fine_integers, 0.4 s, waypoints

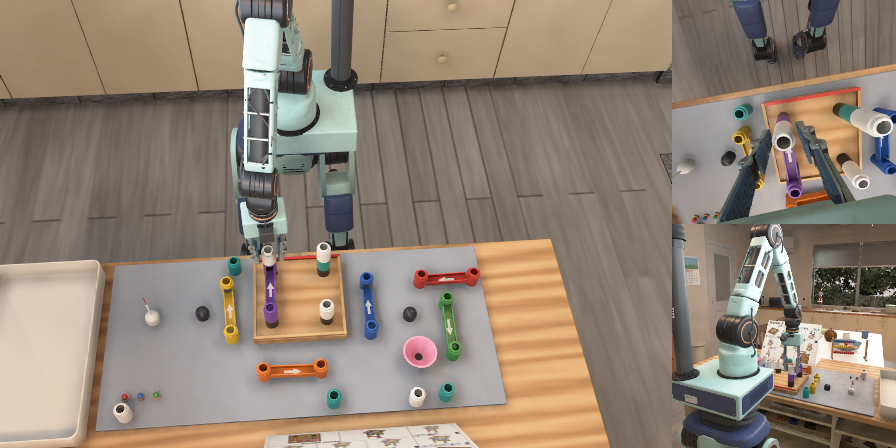R 380 -66 133, 0 0 -100, -10 99 0, 44. Base. Camera 1231 16 1541, -55 5 -83, 7 100 1
38010,-6621,13263,-1592,31346,-66,4374,0,0,0

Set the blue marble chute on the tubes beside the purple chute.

38664,-5170,20195,-1443,31134,-85,4371,-22,4,-3
